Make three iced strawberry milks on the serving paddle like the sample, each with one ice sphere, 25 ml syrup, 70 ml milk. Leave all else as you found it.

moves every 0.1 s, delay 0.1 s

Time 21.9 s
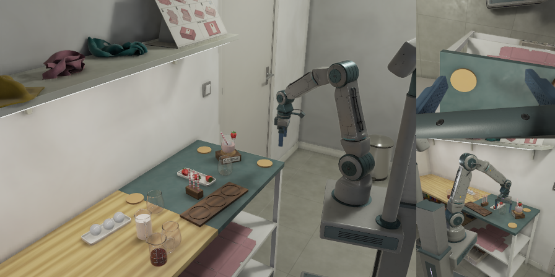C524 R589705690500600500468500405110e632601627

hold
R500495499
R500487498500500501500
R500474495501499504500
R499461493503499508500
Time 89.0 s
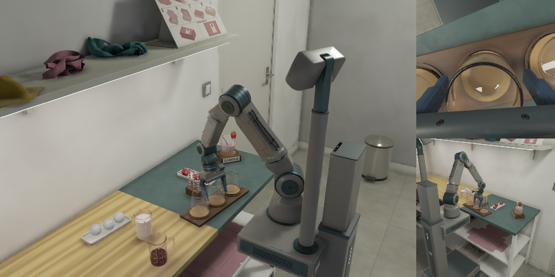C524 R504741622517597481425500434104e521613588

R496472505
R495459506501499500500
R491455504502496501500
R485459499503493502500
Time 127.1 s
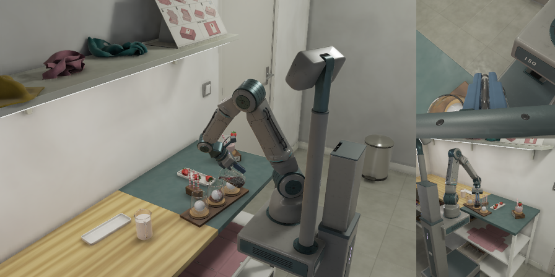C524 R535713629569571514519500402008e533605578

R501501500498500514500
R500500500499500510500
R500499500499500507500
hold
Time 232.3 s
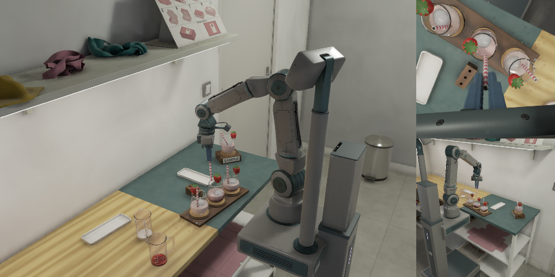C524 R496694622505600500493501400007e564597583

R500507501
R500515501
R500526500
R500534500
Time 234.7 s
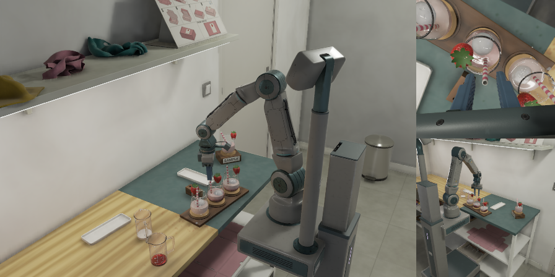C524 R497714622505600500493501400030e555600592

R516458490
R524461485
R530465480
R533470478500500499500
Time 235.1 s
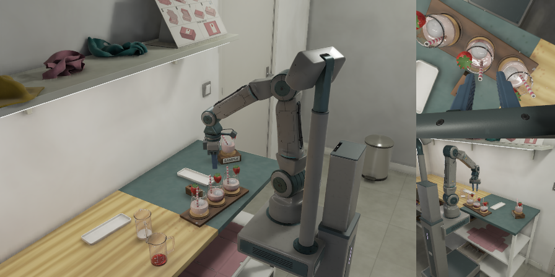C524 R504698617505600500493501400030e567596580

R533472479
R530474481e529505460
R522480487
R514487492
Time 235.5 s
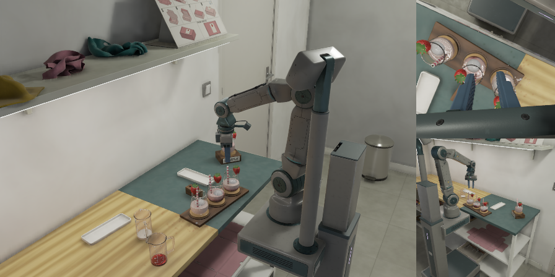C524 R517686609505600501493501400030e581597563

R506494497
hold
hold
hold
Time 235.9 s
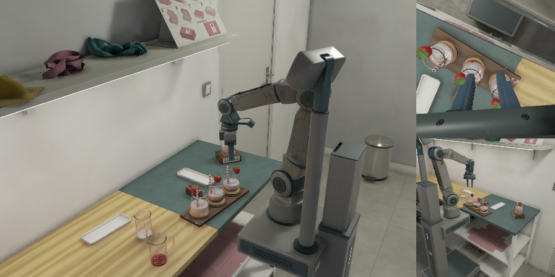C524 R519684608505600500493501400030e585598558

hold
hold
R500500500500500500540
R500500500500500500540
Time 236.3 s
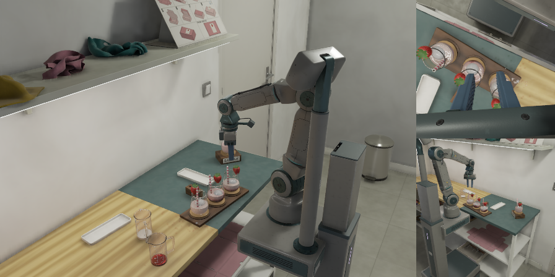C524 R519684608505600500493501400030e585598558

R500500500500500500540
R500500500500500500540
R500500500500500500533
hold
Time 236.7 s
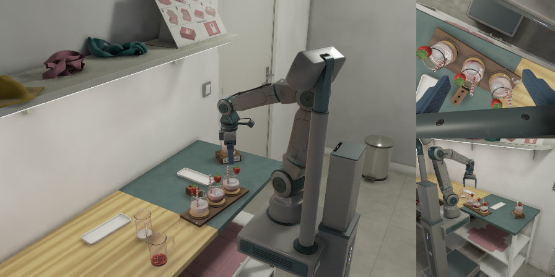C524 R519684608505600500493501400105e585598558

hold
hold
hold
hold
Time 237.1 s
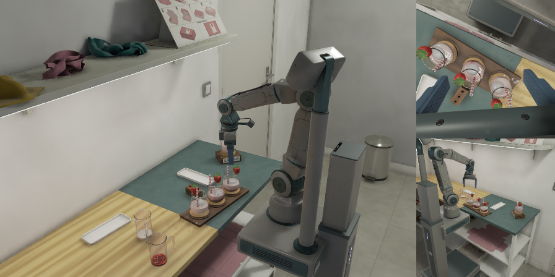C524 R519684608505600500493501400105e585598558

hold
hold
hold
hold
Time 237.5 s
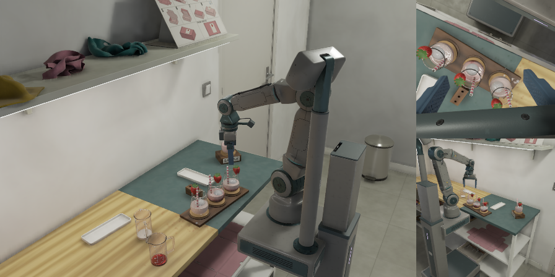C524 R519684608505600500493501400105e585598558

hold
hold
hold
hold
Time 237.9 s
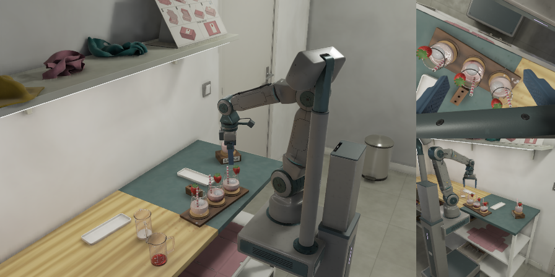C524 R519684608505600500493501400105e585598558

hold
hold
hold
hold
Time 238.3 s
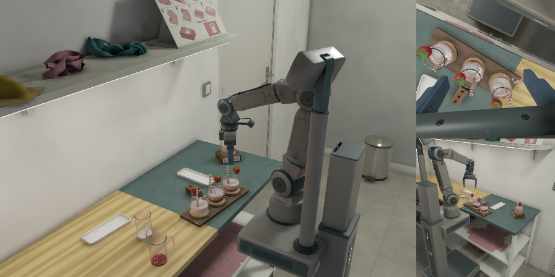C524 R519684608505600500493501400105e585598558

done
